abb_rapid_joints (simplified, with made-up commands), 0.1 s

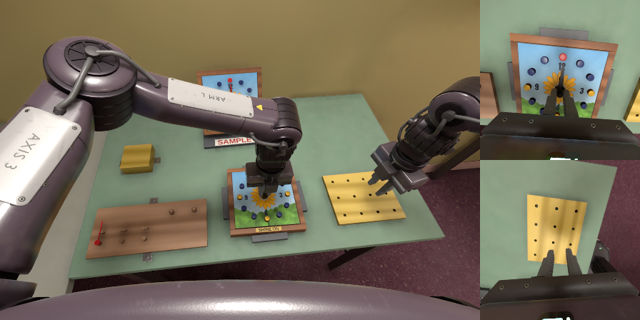R joints 104 73 -120 110 -74 -2 18, 406 -361 113, 0 0 -100, -95 -31 0, 23. L joints 92 -4 -115 83 -65 5 2, 417 -71 64, 0 0 -100, 8 -100 0, 12. Torso joints 761. Base. Head 0 56. Camera 121 -1 660, 56 0 -83, 0 -100 0
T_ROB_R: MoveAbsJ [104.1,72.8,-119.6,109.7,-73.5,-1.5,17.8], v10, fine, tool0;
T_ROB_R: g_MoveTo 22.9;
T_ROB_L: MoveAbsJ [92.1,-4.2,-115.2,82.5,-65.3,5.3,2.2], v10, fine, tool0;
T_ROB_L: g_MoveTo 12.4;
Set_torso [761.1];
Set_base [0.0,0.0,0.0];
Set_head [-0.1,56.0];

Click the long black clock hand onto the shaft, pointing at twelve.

T_ROB_R: MoveAbsJ [104.2,72.5,-119.5,109.1,-73.7,-1.1,17.6], v30, fine, tool0;
T_ROB_L: MoveAbsJ [90.4,-4.9,-116.6,80.7,-63.9,4.8,1.3], v80, fine, tool0;
T_ROB_L: g_MoveTo 0.4;
Set_torso [759.2];
